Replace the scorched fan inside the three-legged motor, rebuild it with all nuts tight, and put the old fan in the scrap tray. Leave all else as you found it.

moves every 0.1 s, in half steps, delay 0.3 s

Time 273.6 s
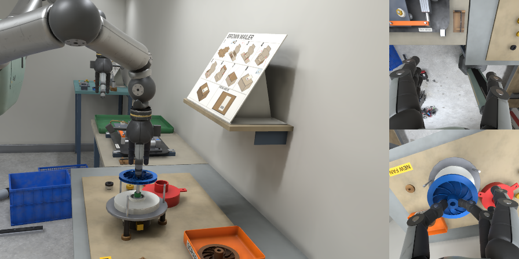C513 R470594510499600500486500599017t500479644i523577646m500514646r477578645e443495447 L410563657501600500524500403126t500576645i523426647m500426647r477426647e340462665

R499510498
R498510499
R498510499
R498508499
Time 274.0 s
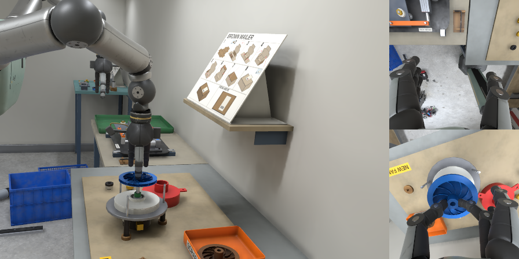C513 R470597511499600500486500599017t500479644i523577646m500514646r477578645e443497448 L410563657501600500524500403126t500576645i523426647m500426647r477426647e340462665

R499504498
hold
hold
R496512499
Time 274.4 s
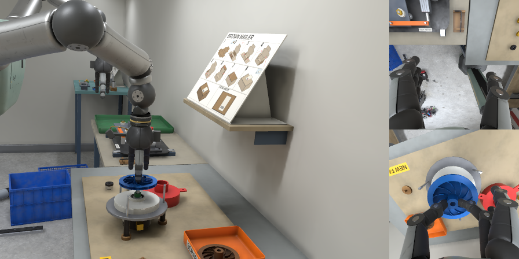C513 R470599511499600500486500599017t500479644i523577646m500514646r477578645e444498448 L410563657501600500524500403126t500576645i523426647m500426647r477426647e340462665

R498526499
R499526498
R499520498
R499514498
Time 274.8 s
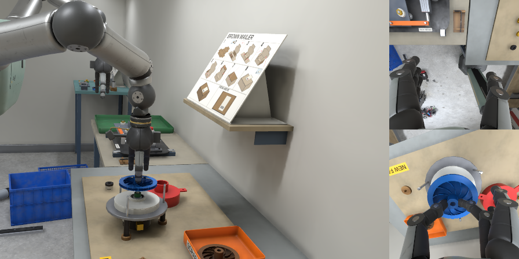C513 R470601511499600500486500599017t500479644i523577646m500514646r477578645e444499449 L410563657501600500524500403126t500576645i523426647m500426647r477426647e340462665

R498508499
R496502499
hold
R499498498
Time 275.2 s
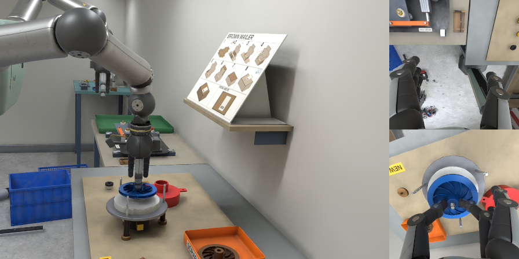C513 R470605511499600500486500599017t500479644i523577646m500514646r477578645e445502449 L410563657501600500524500403126t500576645i523426647m500426647r477426647e340462665

hold
Rt500513495m500481492
Rt500505499m500493498
R499496498t500499500m500500501
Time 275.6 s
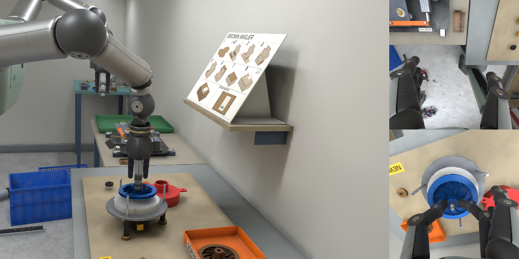C513 R470606511500600500486500599017t500479644i523577646m500514646r477578645e445502449 L410563657501600500524500403126t500576645i523426647m500426647r477426647e340462665

Rm500500499
Rt500499500m500500499
R496496499t500499500m500500499
R496488499t500497500m500502500
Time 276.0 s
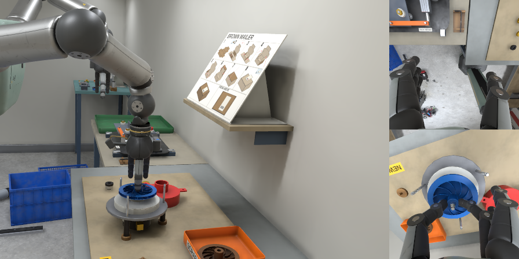C513 R470605511500600500486500599020t500478644i523577646m500516647r477578645e445501449 L410563657501600500524500403126t500576645i523426647m500426647r477426647e340462665

R498464499t500492500i500508496m500509500r500508496e494478498
R496442505502496501500t500489500i500514492m500514500r500514492e491466502
R478450535500482500500t500488500i500515491m500515500r500518488e501468519
R458476567500466500500t500487500i500513491m500513500r500513491e516480552
